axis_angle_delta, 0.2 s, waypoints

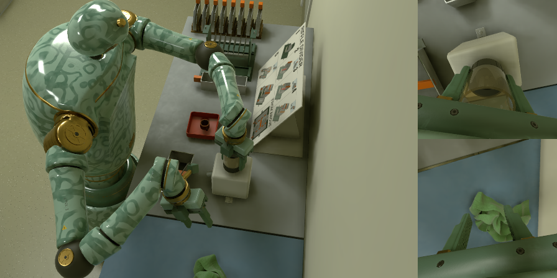R 471 -333 176, 39 -10 -92, 92 -2 39, 54. L 530 -87 137, 0 0 -100, 89 -46 0, 57. Base. Camera 616 -854 1238, -13 60 -79, 98 18 -2

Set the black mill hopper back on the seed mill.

right position: -0.1 0.0 0.0
left position: -0.1 -0.2 -0.1; rotation: 0.02 -0.03 -1.00 31.0; gripper: 5.1
base: 0.0 0.0 0.0
